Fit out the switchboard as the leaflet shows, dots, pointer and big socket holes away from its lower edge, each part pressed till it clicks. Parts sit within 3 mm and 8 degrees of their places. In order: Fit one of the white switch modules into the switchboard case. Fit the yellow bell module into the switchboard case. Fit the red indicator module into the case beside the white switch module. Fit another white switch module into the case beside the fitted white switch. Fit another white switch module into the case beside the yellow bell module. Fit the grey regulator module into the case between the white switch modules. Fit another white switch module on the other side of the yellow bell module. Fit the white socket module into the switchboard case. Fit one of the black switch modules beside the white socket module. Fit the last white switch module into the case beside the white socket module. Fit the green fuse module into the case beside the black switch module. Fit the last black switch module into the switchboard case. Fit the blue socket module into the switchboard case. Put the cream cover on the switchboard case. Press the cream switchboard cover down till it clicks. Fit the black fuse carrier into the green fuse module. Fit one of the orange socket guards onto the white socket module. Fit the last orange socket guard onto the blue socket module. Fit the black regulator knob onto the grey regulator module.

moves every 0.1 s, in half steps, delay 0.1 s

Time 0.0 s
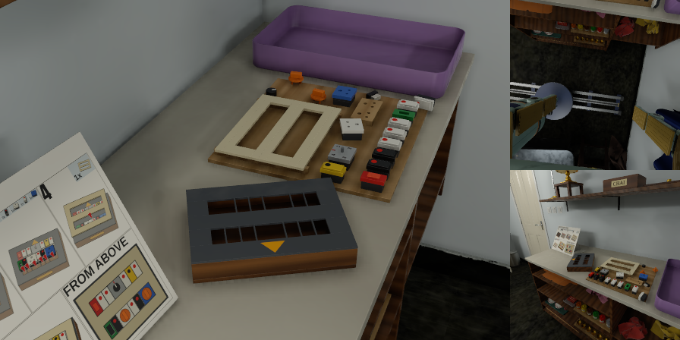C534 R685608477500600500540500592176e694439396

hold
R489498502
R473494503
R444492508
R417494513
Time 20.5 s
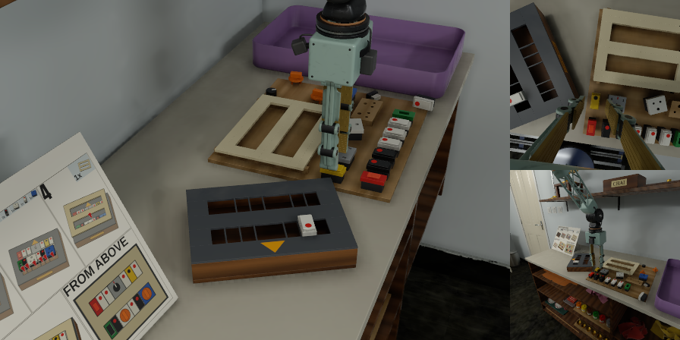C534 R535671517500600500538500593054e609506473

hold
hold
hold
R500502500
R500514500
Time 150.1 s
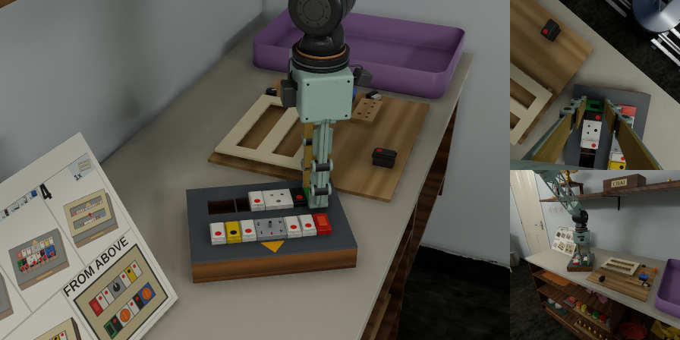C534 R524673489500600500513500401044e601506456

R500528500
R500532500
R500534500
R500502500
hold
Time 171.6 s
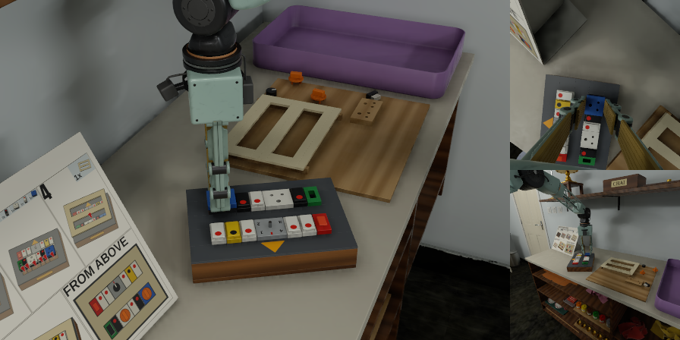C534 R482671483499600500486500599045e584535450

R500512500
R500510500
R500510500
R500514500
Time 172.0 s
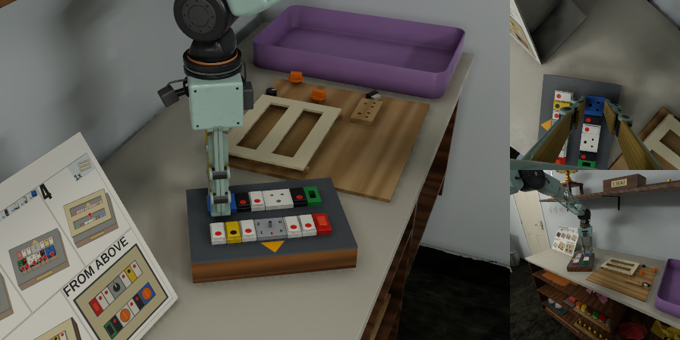C534 R482673483499600500486500599045e583537450

R500518500
R500522500
R500528500
R500530500
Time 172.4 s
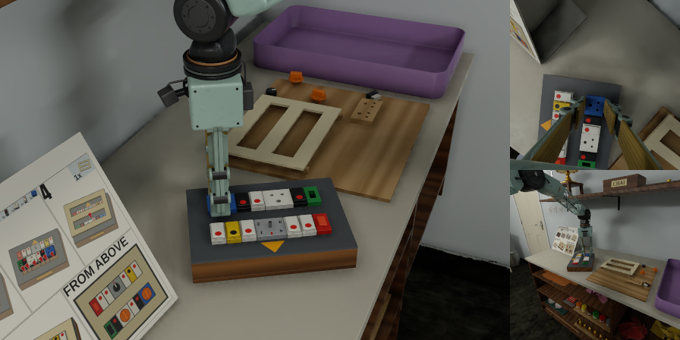C534 R482673483499600500486500599045e583537450

R500534500
R498502501
R500502500
hold
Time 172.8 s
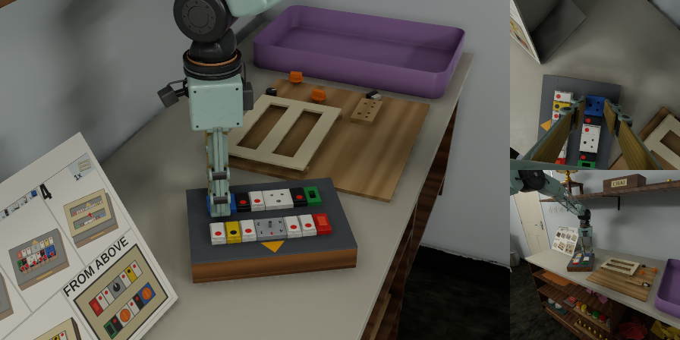C534 R482673483499600500486500599045e583537450

hold
hold
hold
R500500500
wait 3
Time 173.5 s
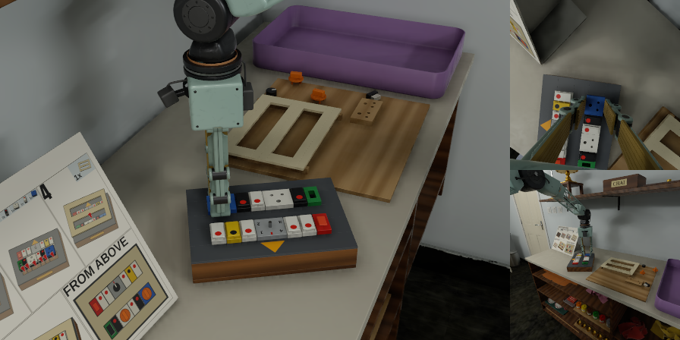C534 R482673483499600500486500599045e583537450

hold
R500500500500500500510
R500500500500500500508
hold
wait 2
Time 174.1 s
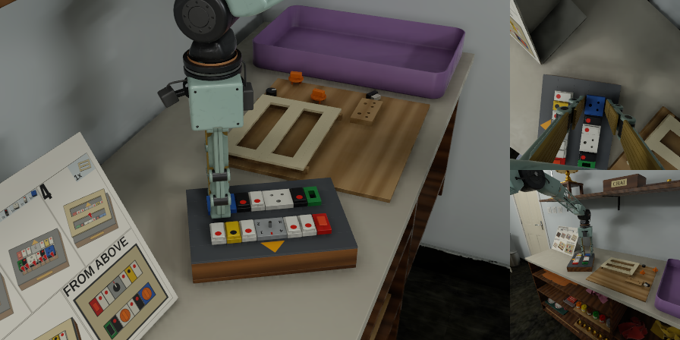C534 R482673483499600500486500599053e583537450

hold
R500492500
R501482502
R506476515500496500500
R514478537500488500500
R527486567500476500500
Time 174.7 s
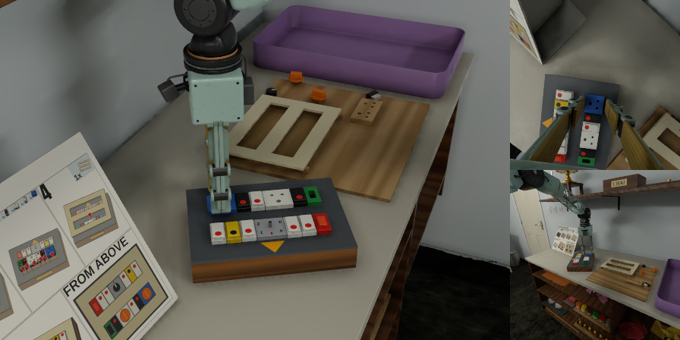C534 R482670484499600500486500599053e584535450

R537488594499464498500
R545492616499456498500
R550496625499452498500
R552498628500450500500
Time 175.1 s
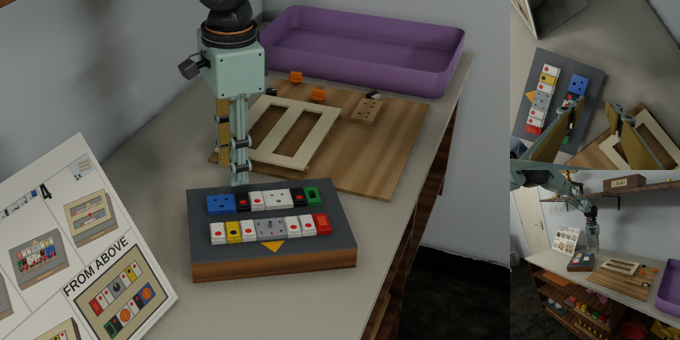C534 R489667502500600500463500593053e589533461

R550500629502448499500
R549502628502448499500
R549506628503448500500
R550508625503450500500
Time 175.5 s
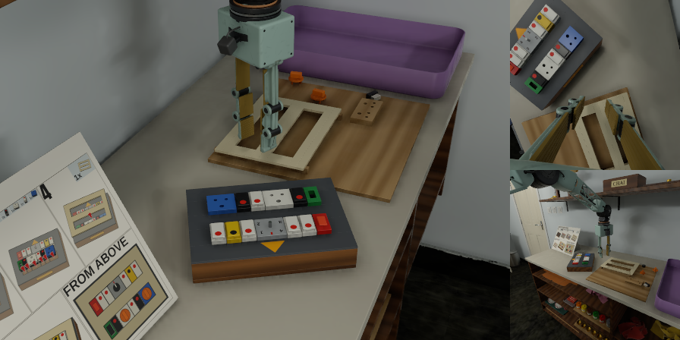C534 R500667528500600499431501573053e595537477

R548510619503452500500
R539516600502460499500
R529520573503472500500
R516522543503484500500
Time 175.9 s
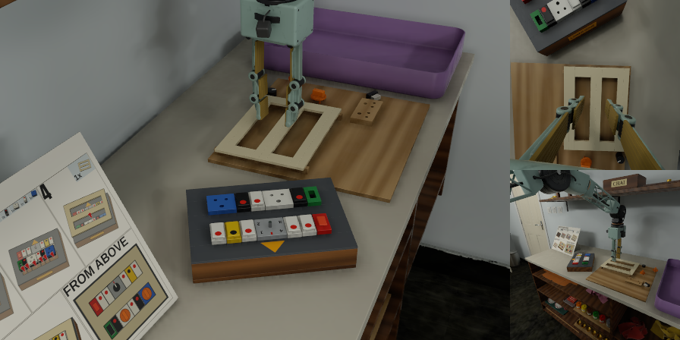C534 R509669552500600499411501545053e601544491

R505520516
R500516503
R499512498
hold
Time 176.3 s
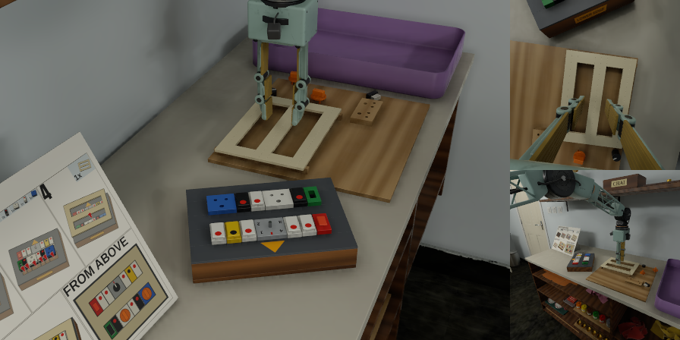C534 R511673558500600499408500539053e602548494

R500502500502500499500
hold
R500502500
hold
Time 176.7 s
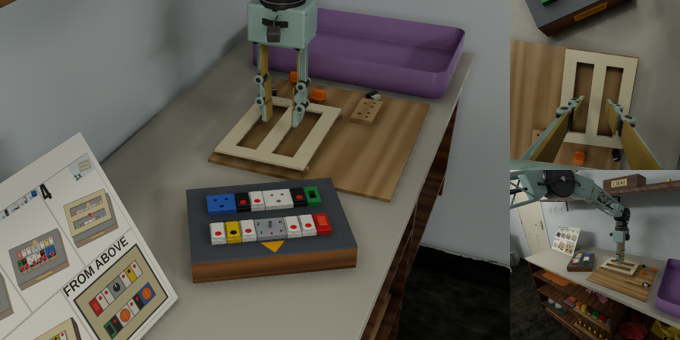C534 R511674558500600500408500539053e601548494

hold
hold
R500510500
R500522500
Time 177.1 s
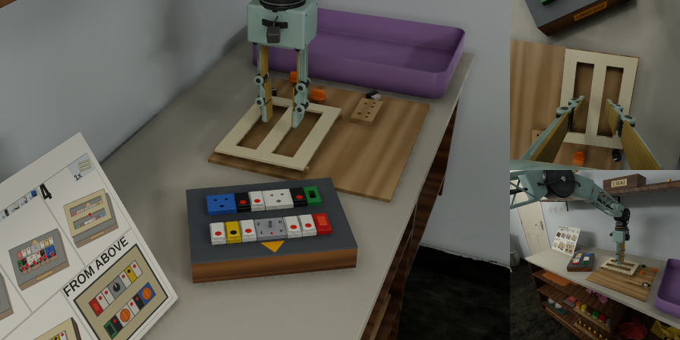C534 R511674558500600500408500539053e601549494

R500530500
R500524500
R498512501
hold
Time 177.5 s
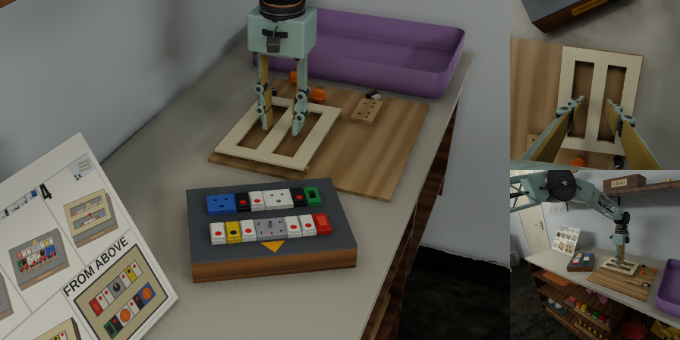C534 R512679558501600500408501539053e601552494

R500500500
hold
R500500500500500500469
hold
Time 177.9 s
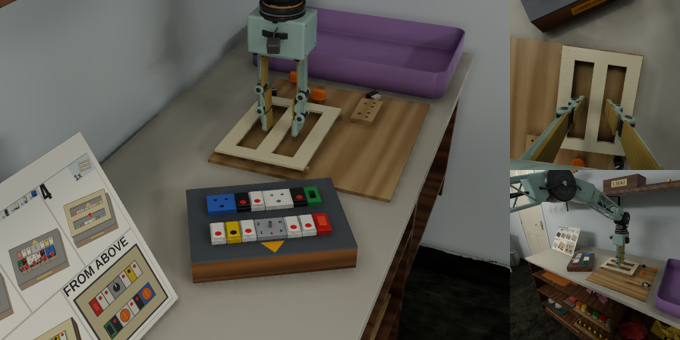C534 R511680558500600500408500539053e601552494

hold
hold
hold
hold
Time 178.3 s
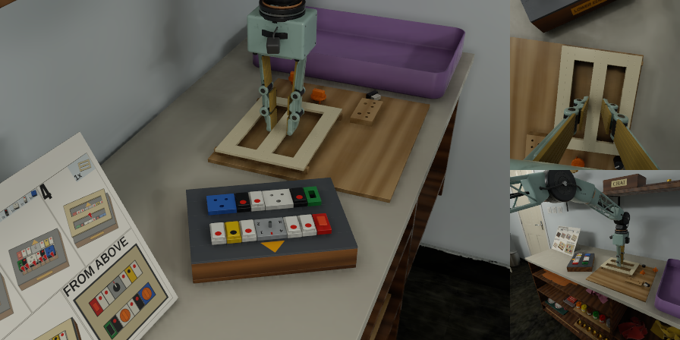C534 R511679558501600500408500539032e601552494

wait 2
R499484496
R498468484500504500500
R494450452500514500500
R491448417500526500500
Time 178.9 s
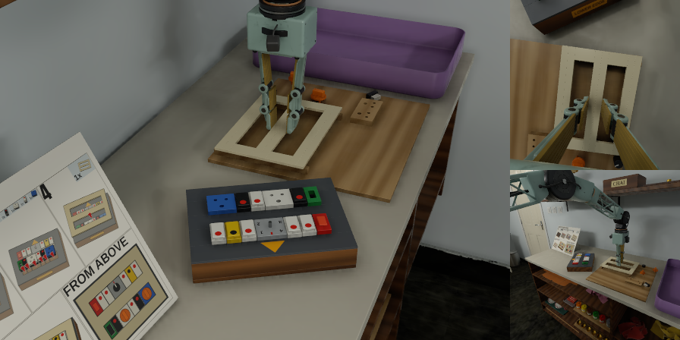C534 R511677557500600500408500540032e601549493

R490456388502536499500
R489462374500544497500
R487472368498546497500
R486478366496546498500
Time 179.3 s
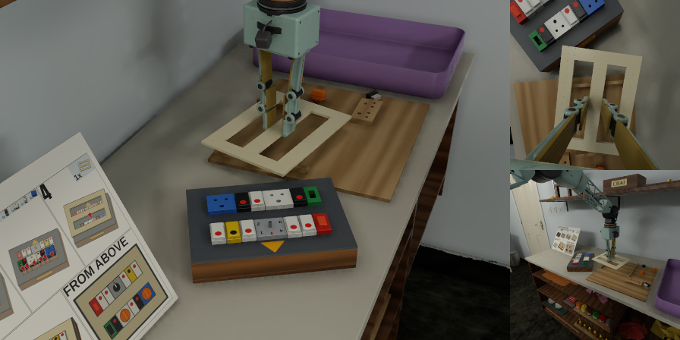C534 R509668536499600502421498561032e600530480

R487484368496548498500
R486488366496548498500
R484490367496548498500
R487494368496548498500
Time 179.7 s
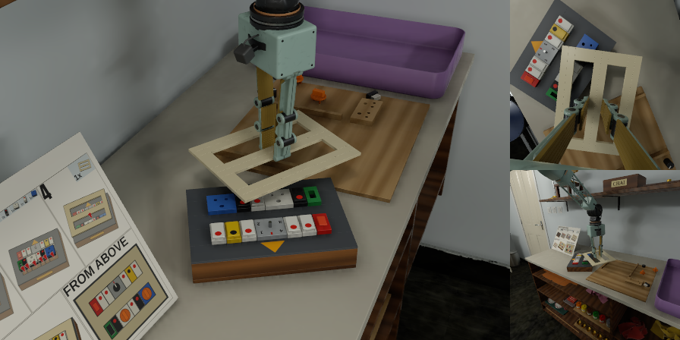C534 R506665509499600502447498585032e598518465

R488498375496546498500
R489502387497540500500
R492508414497530500500
R494512445497520500500
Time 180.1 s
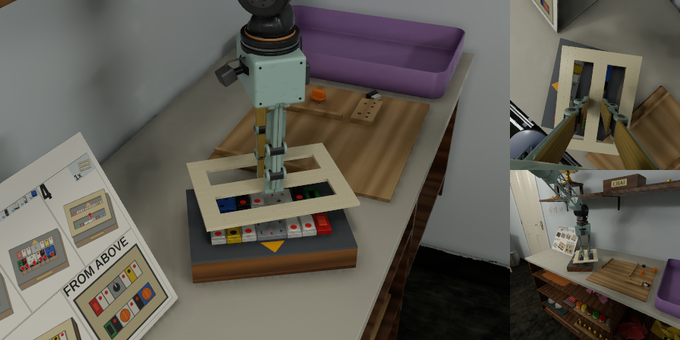C534 R504664483500600501478499597032e595512450

R498518474
R500518493
R498510501497500500500
R498506501
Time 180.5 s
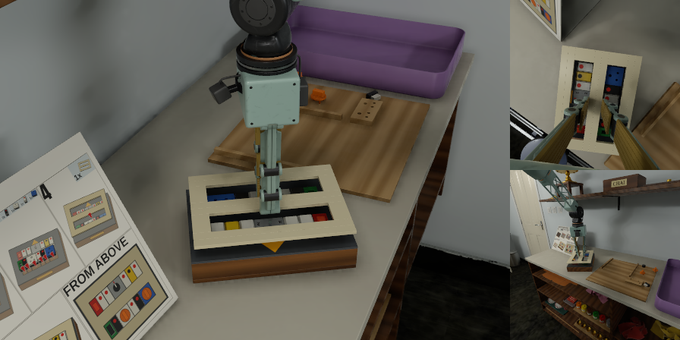C534 R503668475500600501487499599032e593513446

hold
R500500500501500502500
R501500502
hold
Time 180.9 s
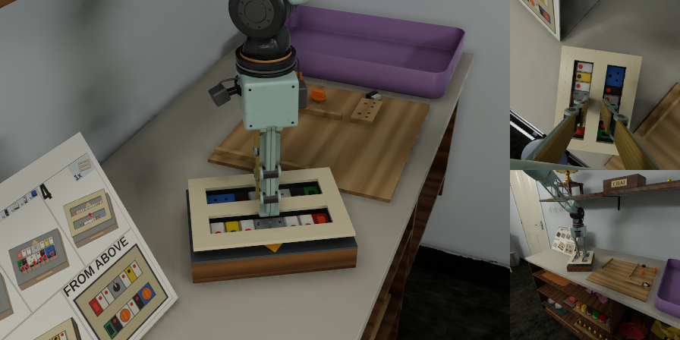C534 R503669475500600500487500599032e593514446

R500500500
hold
hold
hold
hold
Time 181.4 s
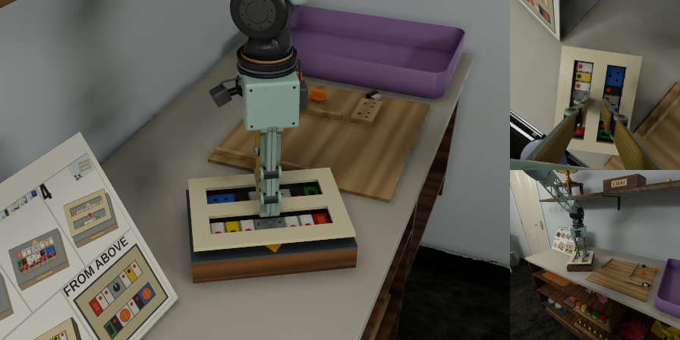C534 R503669475500600500487500599032e593513446

R498500501497500500500
R498504501
R500508503
R501508502
hold
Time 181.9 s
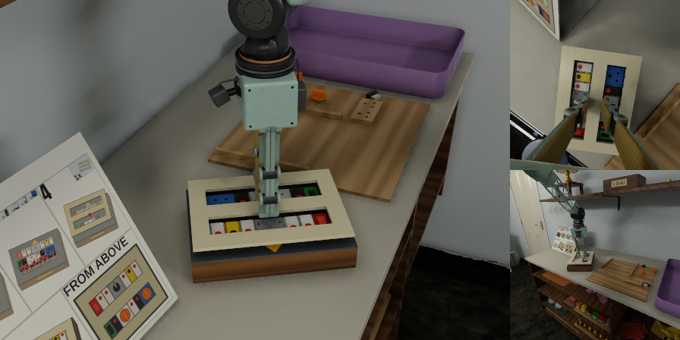C534 R503670476500600499487501599032e592515447

hold
hold
R500500500500500500510
R500500500500500500508
hold
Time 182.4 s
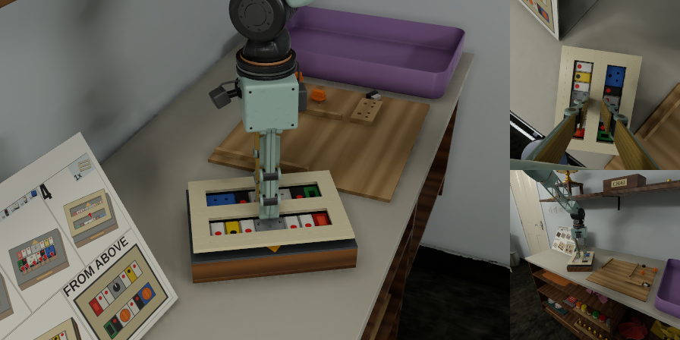C534 R503670476500600499487501599032e592515447

hold
hold
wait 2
R500496500
R500494500
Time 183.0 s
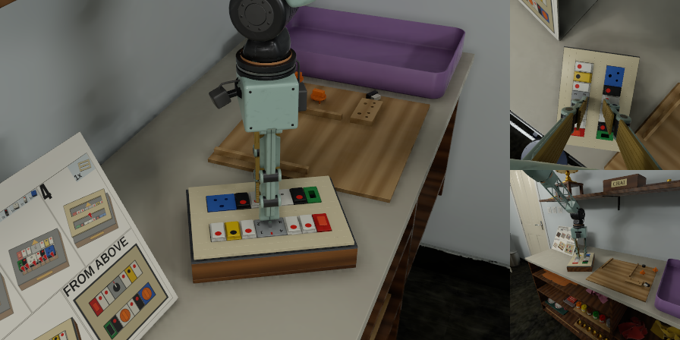C534 R503670476500600499487501599040e592515447

R500494500
hold
hold
R500498500500500500460
hold
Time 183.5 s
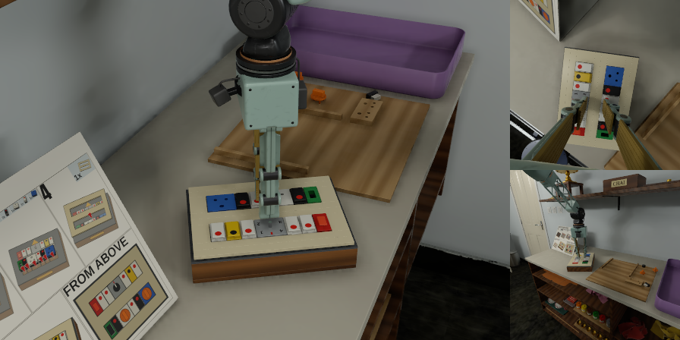C534 R503669476500600499487501599040e593514447

hold
hold
hold
hold
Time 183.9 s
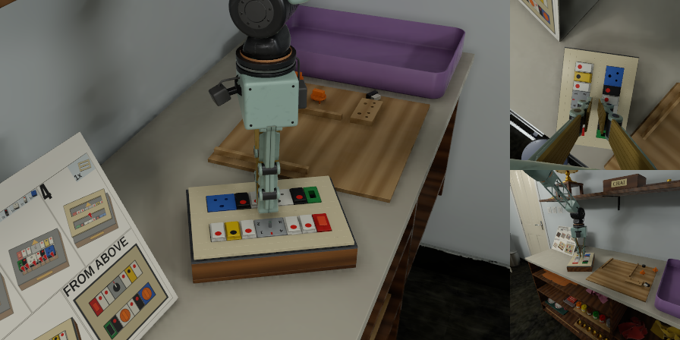C534 R503669476500600499487501599008e593514447

hold
hold
R500502500
R499504498
R499508498
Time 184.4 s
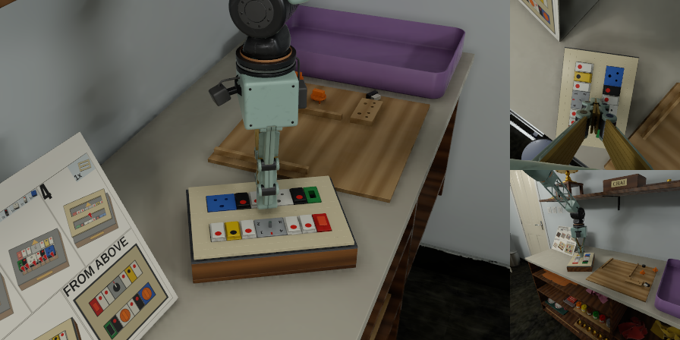C534 R503669476500600499487501599000e593514447

R502510499
R500512500
R500512500
R500512500
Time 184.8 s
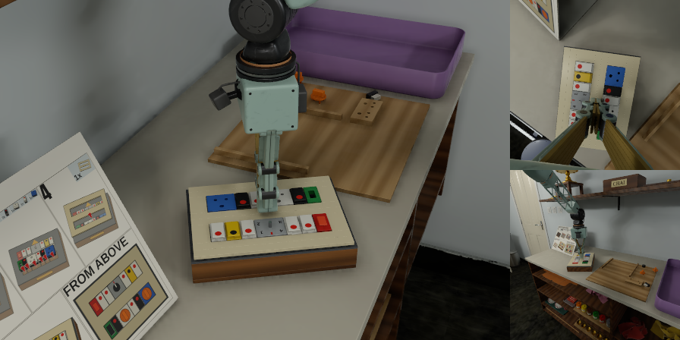C534 R503671476500600499487501599000e592515447

R500510500
R500510500
R500510500
R500514500
